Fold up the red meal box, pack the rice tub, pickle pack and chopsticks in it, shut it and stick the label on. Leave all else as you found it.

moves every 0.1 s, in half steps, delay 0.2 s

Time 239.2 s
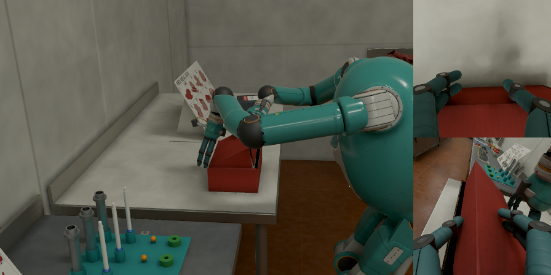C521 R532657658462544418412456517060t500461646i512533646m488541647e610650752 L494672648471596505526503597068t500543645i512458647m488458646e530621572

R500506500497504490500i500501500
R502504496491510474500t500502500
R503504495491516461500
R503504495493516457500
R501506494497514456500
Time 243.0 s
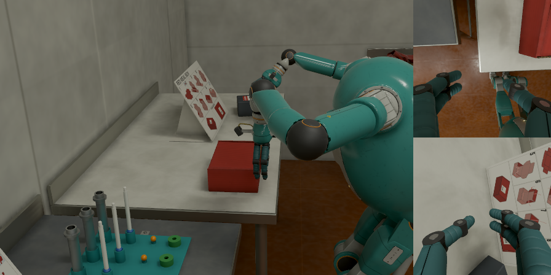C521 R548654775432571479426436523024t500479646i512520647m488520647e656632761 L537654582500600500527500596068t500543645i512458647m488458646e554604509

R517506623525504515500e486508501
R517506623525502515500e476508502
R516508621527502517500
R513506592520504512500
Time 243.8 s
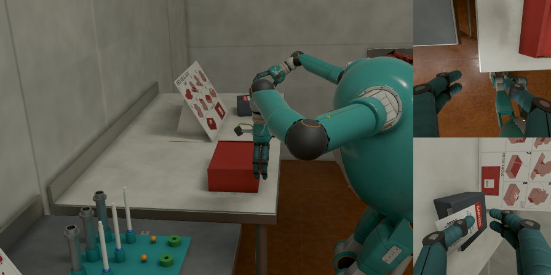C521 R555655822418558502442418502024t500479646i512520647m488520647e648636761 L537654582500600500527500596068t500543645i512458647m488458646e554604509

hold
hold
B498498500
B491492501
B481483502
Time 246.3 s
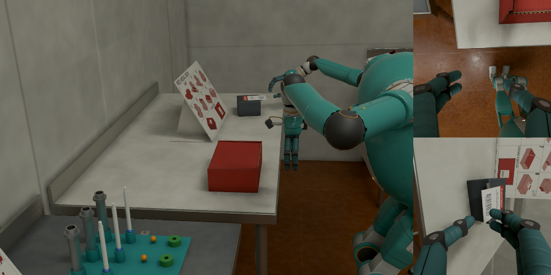C521 R575664829418558501442418500024t500479646i512520647m488520647e673642773 L561654595500600500526500597068t500543645i512458647m488458646e579604522

R469504500
R469500500
R470500498
R483500501
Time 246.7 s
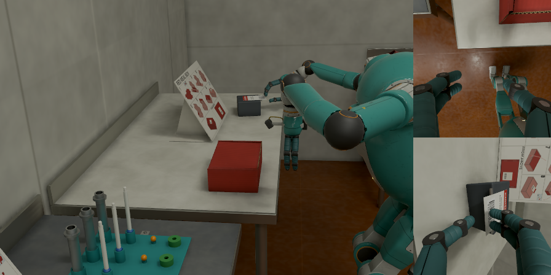C521 R570668828418558500442418500024t500479646i512520647m488520647e668644773 L561654595500600500526500597068t500543645i512458647m488458646e579604522

R494500502
hold
hold
Rt500505500i500496500m500495500
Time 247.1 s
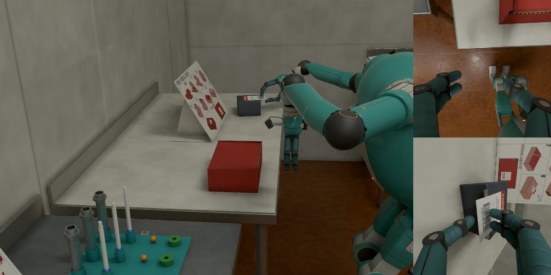C521 R565668828418558500442418500024t500479646i512520647m488520647e664643773 L561654595500600500526500597068t500543645i512458647m488458646e579604522

Rt500506500i500495500
Ri500495500m500494500
Rt500506500i500495500m500494500
Rt500506500i500495500m500494500
Rt500506500i500495500m500494500
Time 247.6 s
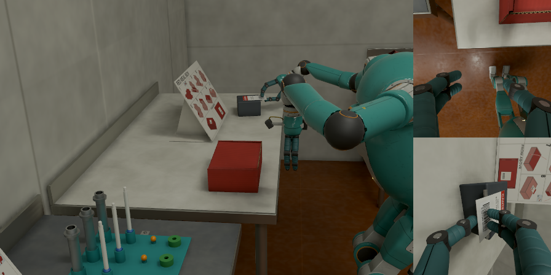C521 R565668828418558500442418500014t500484646i512515647m488515647e664643773 L561654595500600500526500597068t500543645i512458647m488458646e579604522

Rt500506500i500494500m500494500
Rt500506500i500494500m500494500
Rt500501500i500494500m500499500
Rt500503498i500498499m500497498
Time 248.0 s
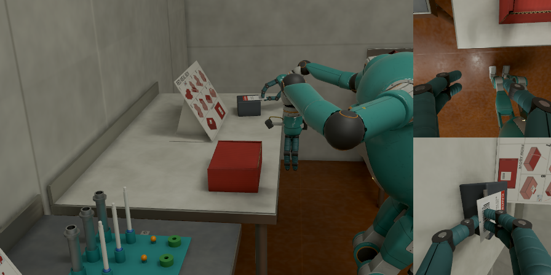C521 R565668828418558500442418500003t500490646i512511647m488510647e664643773 L561654595500600500526500597068t500543645i512458647m488458646e579604522

Rt500506497i500496498m500494497
Rt500508496
Rt500507497i500496498
hold
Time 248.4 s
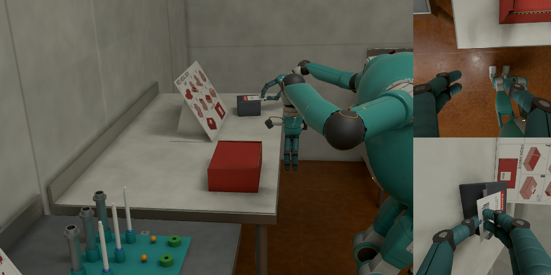C521 R565668828418557500443418500001t500491646i512509647m488509647e664643773 L561654595500600500526500597068t500543645i512458647m488458646e579604522

hold
R504492499t500505498
R507480499
R511468501
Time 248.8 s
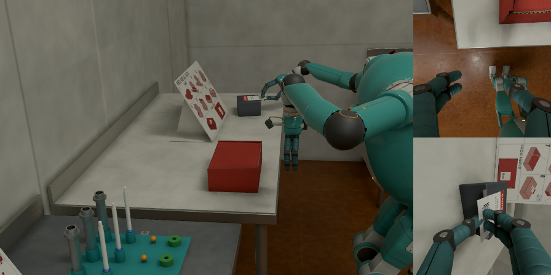C521 R565667828418557500443418500000t500492645i512509647m488509647e664643773 L561654595500600500526500597068t500543645i512458647m488458646e579604522

R514458501
R510452500
R508446501
R506440501
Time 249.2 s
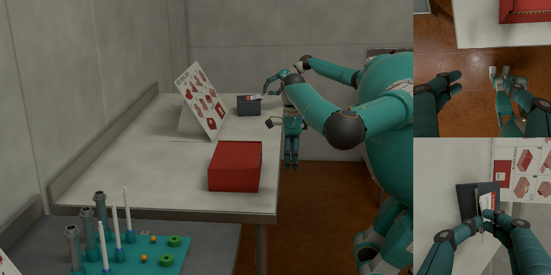C521 R567660828418558500442418500000t500494645i512508646m488507646e666641774 L561654595500600500526500597068t500543645i512458647m488458646e579604522

R504434499
R503432497i500496498e506462511
R498438488
R482460453
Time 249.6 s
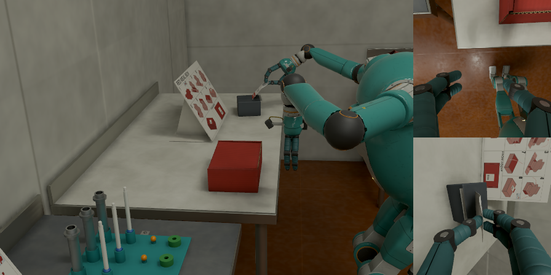C521 R568647828418558500442418500000t500494645i512508646m488507646e668635776 L561654595500600500526500597068t500543645i512458647m488458646e579604522

R463480414500502500500
R455492395500504500500
R451494390
R451496390498502501500
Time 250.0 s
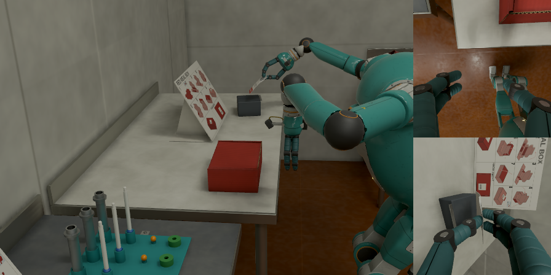C521 R563639815418558501442418501000t500493645i512508646m488507646e671631777 L561654595500600500526500597068t500543645i512458647m488458646e579605522

R451496390498502501500
R453496389500502500500e484472508
R452494387500502500500
R452494387
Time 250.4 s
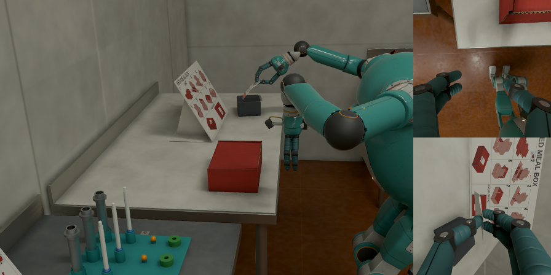C521 R554639793418558503443418502000t500493645i512508646m488507646e672630777 L561654595500600500526500597068t500543645i512458647m488458646e579605522

R450496388497502500500
R450496388
R452496387500502500500e420480503
R453496389500502500500e407504496
